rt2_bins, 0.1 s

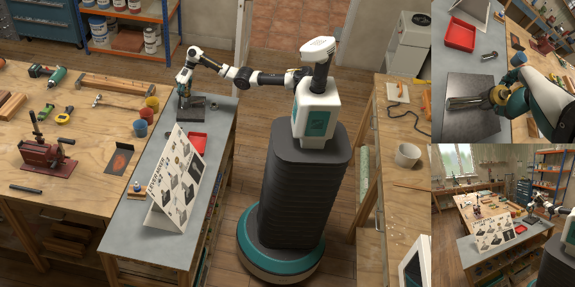R 615 -377 138, 0 0 -100, 55 84 0, 43, tips 14 17 124, 24 75 125, 6 75 125, -10 42 56, -22 42 51. Base. Camera 431 1444 1607, 0 -70 -72, -100 -3 2

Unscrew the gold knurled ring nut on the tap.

0 128 128 128 129 128 112 142 128 124 128 128 130 128 128 130 128 128 128 128 128 128 128 128 128 128
